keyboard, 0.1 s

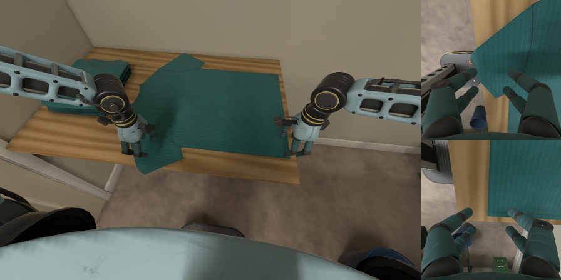R 266 474 279, 0 100 0, 6 0 100, 56, tips 19 -38 131, 19 35 131, -19 35 131, -19 -36 131. L -221 476 275, 0 100 -1, 20 1 98, 48, tips 19 34 131, 19 -30 130, -19 -30 130, -19 30 131. Base. Head 8 58. Camera 1364, 0 85 53, 100 0 0

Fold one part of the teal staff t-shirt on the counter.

R> f1 w1 z3 L> f1 w1 q1 x1 thumb 0 8 2 index 0 -13 2 middle 0 -13 2 ring 0 13 2
